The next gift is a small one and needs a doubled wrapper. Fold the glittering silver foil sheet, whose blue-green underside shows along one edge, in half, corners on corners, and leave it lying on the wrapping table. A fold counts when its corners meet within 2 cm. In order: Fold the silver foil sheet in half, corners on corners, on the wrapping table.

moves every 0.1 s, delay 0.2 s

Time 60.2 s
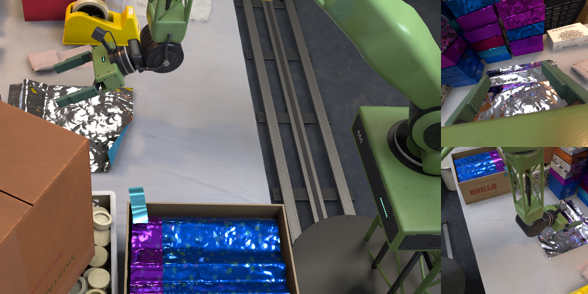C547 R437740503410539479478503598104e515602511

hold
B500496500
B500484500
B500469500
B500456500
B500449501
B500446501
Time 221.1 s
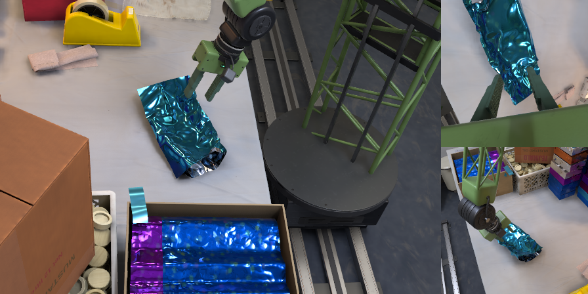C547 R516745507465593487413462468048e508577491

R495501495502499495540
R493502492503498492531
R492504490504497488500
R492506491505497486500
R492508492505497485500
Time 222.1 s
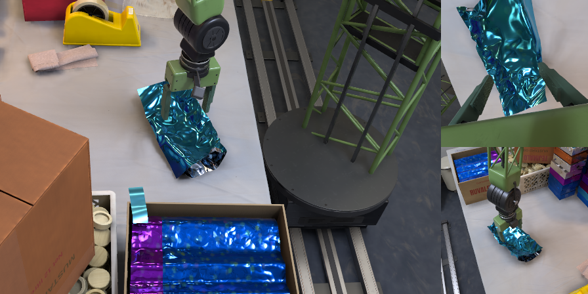C547 R510753501497600499408497461092e505574496

R500516499
R501516500
R500515500
R500513500
R501512500
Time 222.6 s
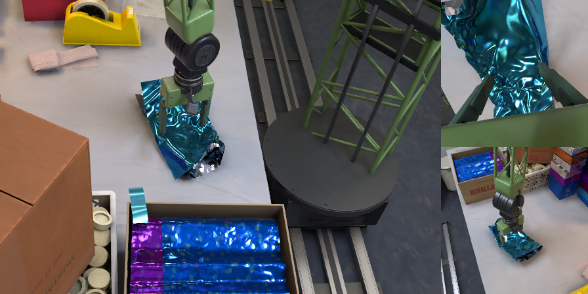C547 R510763501500600500408500461092e502584495

R501507500
hold
hold
hold
hold
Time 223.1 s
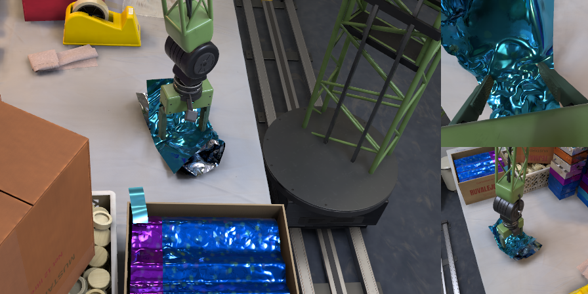C547 R510767501500600500408500461092e502589494

hold
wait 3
R500494500
R500485500
R500475501
R499469502
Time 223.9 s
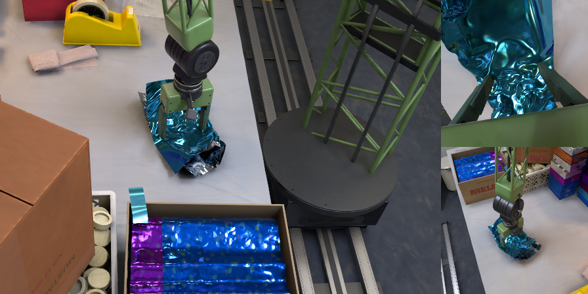C547 R510766501500600500408500461092e502588495

R496464508
R494463515
R492471521500501500500
R491482523
R492491519
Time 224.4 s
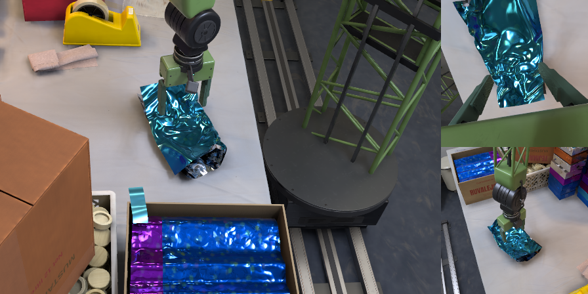C547 R508748505499600499408499461092e503571500

R494495514500501500500
R498498507
hold
hold
R502501492501499500500
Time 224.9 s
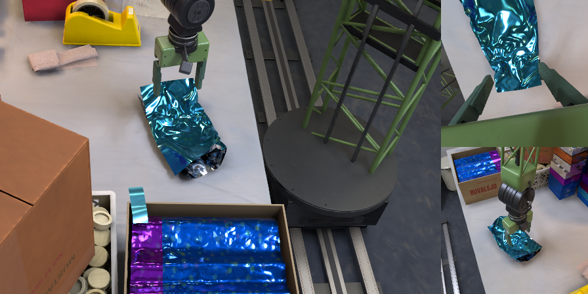C547 R505744512499600499407499462092e500565510

R505501483500498500500
R510501472500497500500
R513501464500497500500
R516501457500496500500
R517503454500495500500
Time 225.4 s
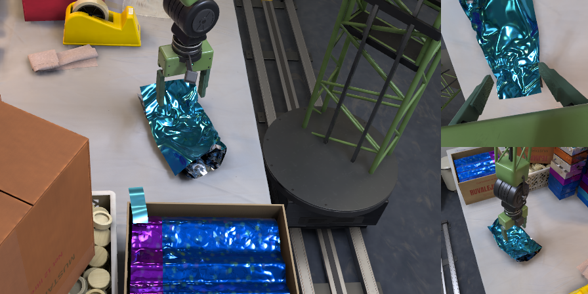C547 R508744504500600500409499459092e504565503

R518506454500495500500
R518511456500496500500
R513520467500497500500
R507527481
R503526493
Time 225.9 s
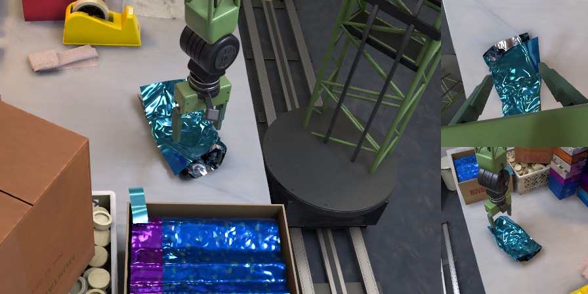C547 R519748481500600500412500452092e518568483

R502520498
R502516500
R502516501
R503516502
R503515502
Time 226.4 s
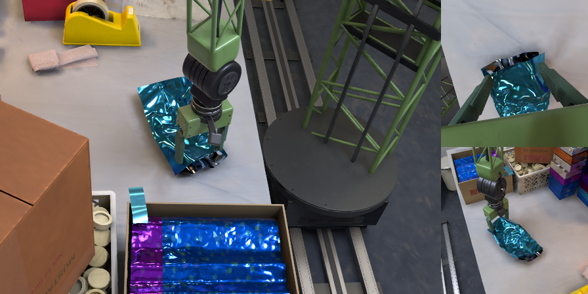C547 R520760477500600500413500452092e519580477

R502513502
R502512502
R502508501
hold
hold
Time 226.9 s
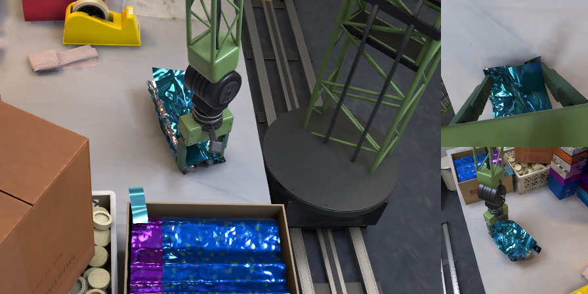C547 R522767479500600500413500451092e518588475

hold
hold
hold
hold
hold
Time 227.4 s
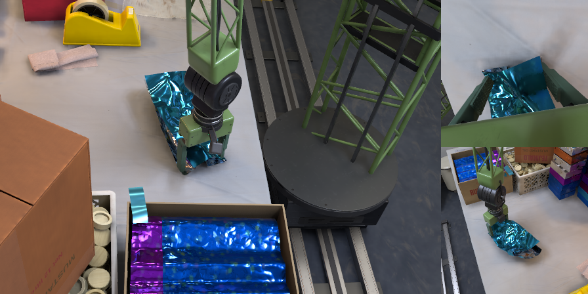C547 R522767479500600500413500451092e518589475

hold
hold
hold
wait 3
R499492500
R499482500
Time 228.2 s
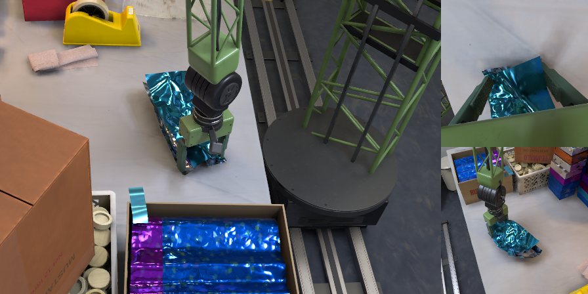C547 R522767479500600500413500451092e518589475

R498469499
R497462499
R494460501499500501500
R492464505498501503500
R493475509499501503500
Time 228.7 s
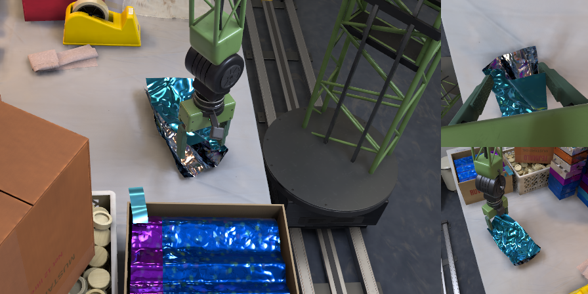C547 R521753478499600499413499452092e520577477

R495485510499501502500
R497494506
hold
R500501500
hold
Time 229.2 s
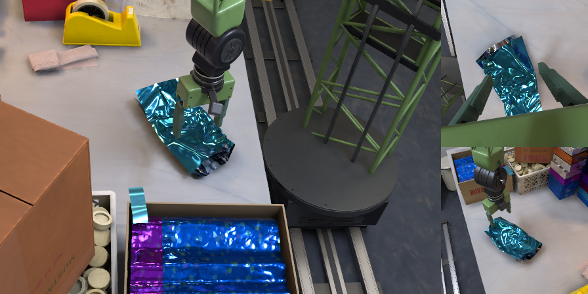C547 R518743482496600497412495453092e520565483

hold
hold
hold
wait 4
B500500494
B500500479
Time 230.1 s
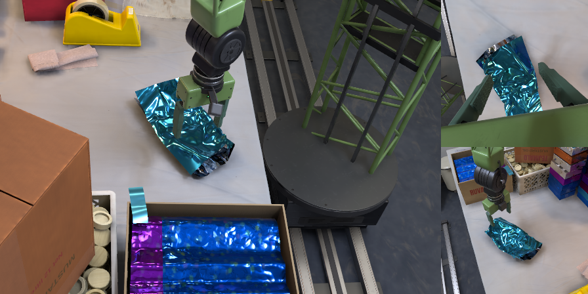C547 R518744482496600497412495453092e520565483

B500500462
B500500453
B500500458
B500500474
hold
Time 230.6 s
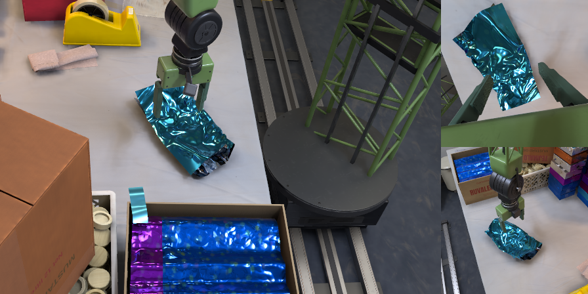C547 R505744497495600498407495463092e509565496

hold
hold
hold
hold
R500500504501500497500
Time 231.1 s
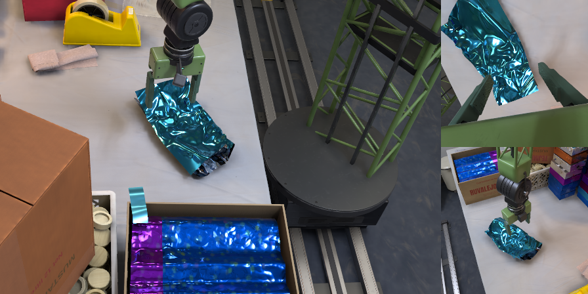C547 R502744501495600498406495466092e504565502

R500500508502499495500
R499500510503499493500
R498499512504499493500
R498499513505498492500
R498500515505498489500
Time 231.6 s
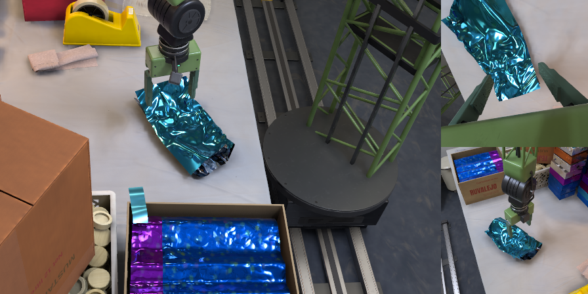C547 R501744505503600502407503464092e503565505

R498500519506498486500
R495501524507498484500
R493502527507498483500
R492505526506498484500
R492509523505499485500
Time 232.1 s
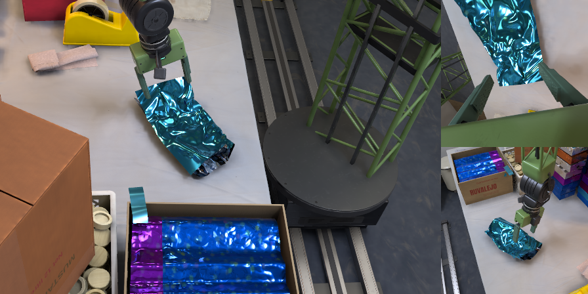C547 R499744515526596514412529463092e497568512

R495516515504499488500
R497522506503499493500
R500522501
R500518499501500499500
R500515500
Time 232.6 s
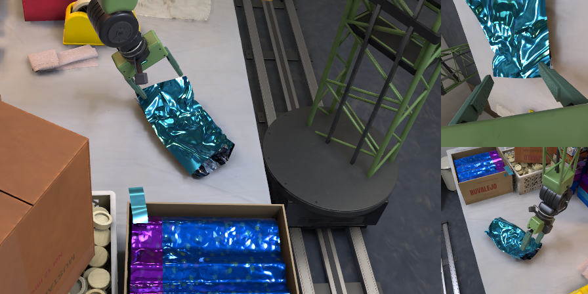C547 R496751523544587522421550464092e488581519

R500515500
R500514500
R500513500
R500509500
hold
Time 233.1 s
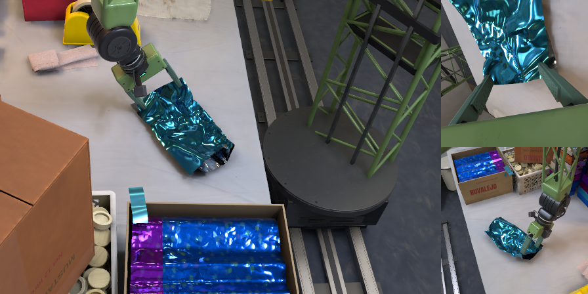C547 R496760523545586523421550465092e486592518

hold
hold
hold
hold
hold
